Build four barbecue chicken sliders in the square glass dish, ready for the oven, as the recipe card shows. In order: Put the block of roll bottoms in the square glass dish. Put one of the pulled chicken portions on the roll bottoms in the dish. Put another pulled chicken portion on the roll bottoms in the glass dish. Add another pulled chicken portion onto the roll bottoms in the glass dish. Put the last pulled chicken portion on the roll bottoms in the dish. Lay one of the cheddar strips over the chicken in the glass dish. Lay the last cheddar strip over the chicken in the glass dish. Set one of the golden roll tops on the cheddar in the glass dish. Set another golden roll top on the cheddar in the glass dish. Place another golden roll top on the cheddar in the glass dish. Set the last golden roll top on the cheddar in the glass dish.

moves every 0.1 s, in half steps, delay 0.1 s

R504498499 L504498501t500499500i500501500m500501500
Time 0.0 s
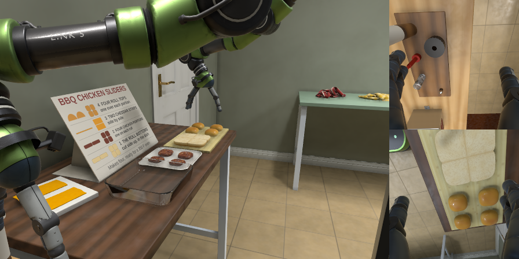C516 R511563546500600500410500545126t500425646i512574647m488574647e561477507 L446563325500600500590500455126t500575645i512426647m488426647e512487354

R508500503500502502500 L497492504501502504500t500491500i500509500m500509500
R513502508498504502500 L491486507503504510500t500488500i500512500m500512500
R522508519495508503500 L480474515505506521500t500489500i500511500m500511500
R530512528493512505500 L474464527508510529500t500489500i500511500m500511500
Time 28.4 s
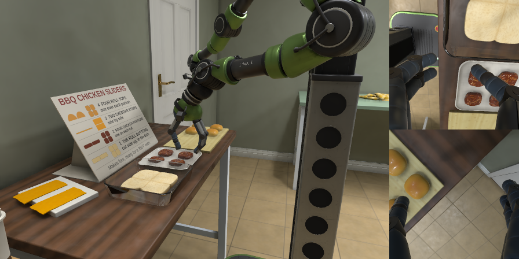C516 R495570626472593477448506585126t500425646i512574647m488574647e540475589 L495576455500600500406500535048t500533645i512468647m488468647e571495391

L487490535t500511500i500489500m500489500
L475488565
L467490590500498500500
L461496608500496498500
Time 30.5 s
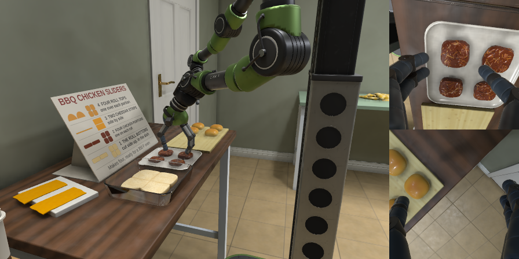C516 R495570626472593477448506585126t500425646i512574647m488574647e540476589 L485589481503600499405503531070t500544645i512457647m488457647e548506410

L501556496
L501532496
hold
hold
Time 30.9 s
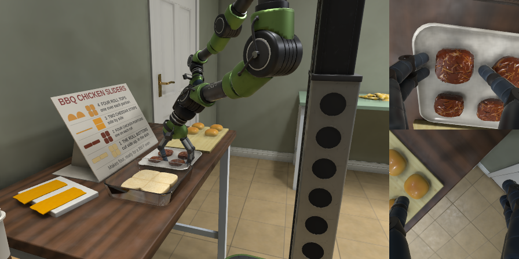C516 R495570626472593477448506585126t500425646i512574647m488574647e540476589 L485600481503600499405503531069t500543645i512457647m488457647e545506413

Lt500495501i500504500m500504500
L503506496t500488501i500512500m500512500
Li500512500
Lt500497500i500501500m500501500
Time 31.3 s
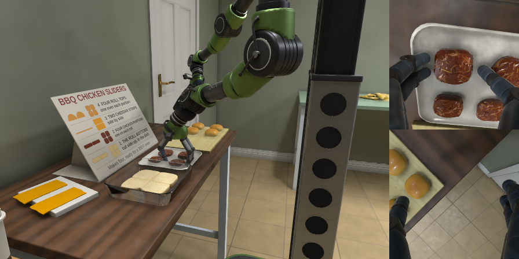C516 R495570626472593477448506585126t500425646i512574647m488574647e540475589 L484600482502600499405502531063t500541646i512461647m488461647e546506413

Lt500493499i500503499m500503499
Lt500489498i500506499m500506499
Lt500488498
Lt500490499i500506499m500506499
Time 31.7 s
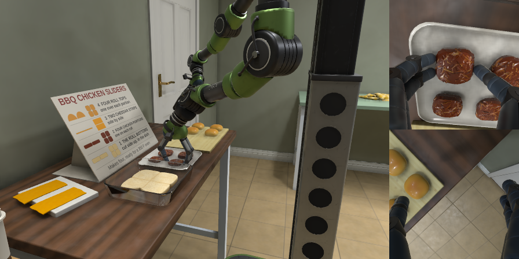C516 R495570626472593477448506585126t500425646i512574647m488574647e540476589 L484600482502600500405502531051t500535645i512468646m488468646e546506413

Lt500491499i500506499m500506499
Lm500506499
Lt500492499i500505499m500506499
hold
Lt500495500i500503500m500504500
L507504495t500497500i500501500m500502500
L507502493499500496500t500498500m500501500
L509494493t500499501
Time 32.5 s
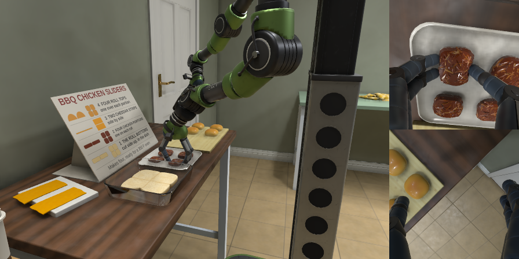C516 R495570626472593477448506585126t500425646i512574647m488574647e540476589 L484600482502600499405502531040t500529644i512472646m488472646e545506413

L507480493i500500501m500501500
L505458495t500498500m500501500
L503434496t500498500
L503410490
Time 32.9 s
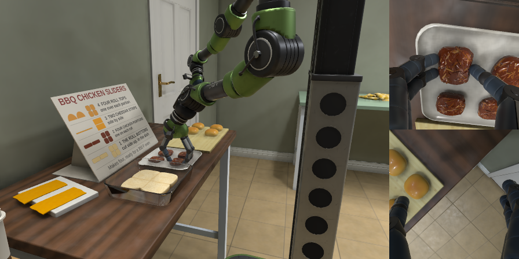C516 R495570626472593477448506585126t500425646i512574647m488574647e540476589 L485598481504600499405504531043t500531646i512471647m488471647e546506412

L509392477
L519394452500502500500m500501500
L531416422502506502500
L542446399501508504500
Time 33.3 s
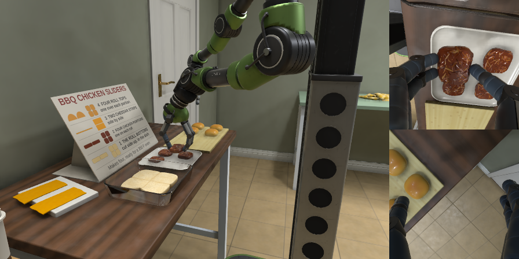C516 R495570626472593477448506585126t500425646i512574647m488574647e540476589 L486582478504600499405504531043t500531646i512471647m488471647e551504406

L546474389501508504500
L542492401t500499500
L533502422500504502500
L524504447500504502500
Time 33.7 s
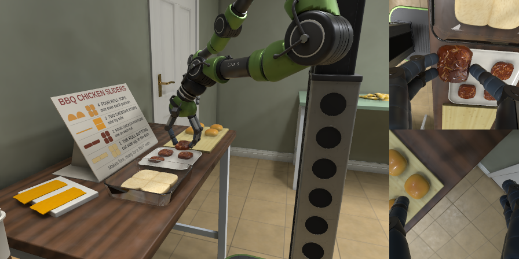C516 R495570626472593477448506585126t500425646i512574647m488574647e540476589 L493575462502600500406502535043t500531646i512471647m488470647e565498394

hold
hold
hold
hold
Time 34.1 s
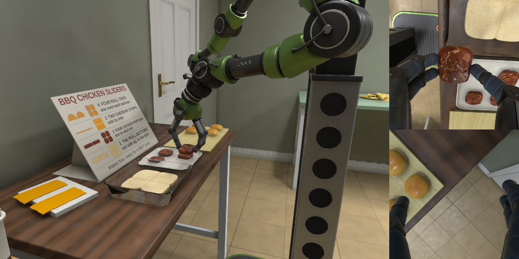C516 R495570626472593477448506585126t500425646i512574647m488574647e540475589 L496576456501600500407501536044t500531646i512471647m488470647e571495392

hold
hold
B505506500
B515516500
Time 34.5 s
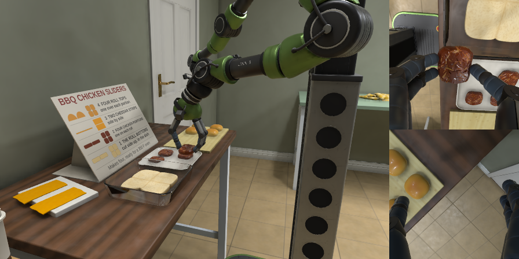C516 R495570626472593477448506585126t500425646i512574647m488574647e540475589 L496576456501600499407501536044t500531646i512471647m488470647e571495392

B526528500
B534537500
B539543500
B540545499
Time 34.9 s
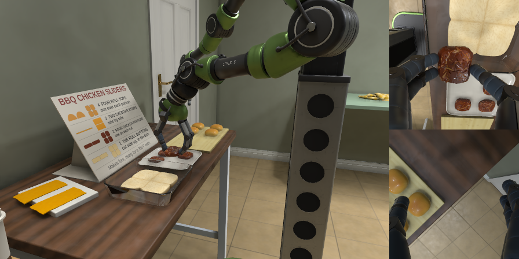C516 R481570618471593477448505585126t500425646i512574647m488574647e528476582 L482576448501600499407501536044t500531646i512471647m488470647e559495386

B539543499
B534537500
B526528500
B516517500
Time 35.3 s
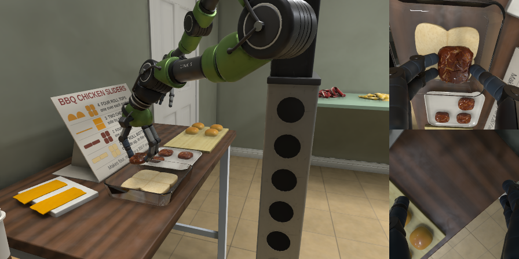C516 R459570607472593477448505585126t500425646i512574647m488574647e507476572 L459576437501600500407501536044t500531646i512471647m488470647e537495374

hold
hold
hold
hold
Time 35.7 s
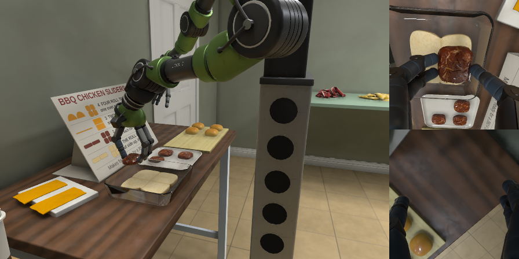C516 R457570606472593477448505585126t500425646i512574647m488574647e502476569 L457576436501600500407501537044t500531646i512471647m488470647e532495371

hold
hold
hold
hold
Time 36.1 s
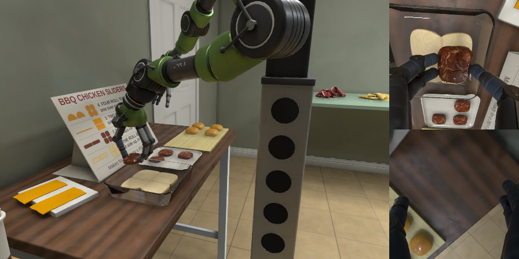C516 R457570606472593477448506585126t500425646i512574647m488574647e501475569 L457576436501600500407501536044t500531646i512471647m488470647e532495372

hold
hold
hold
hold
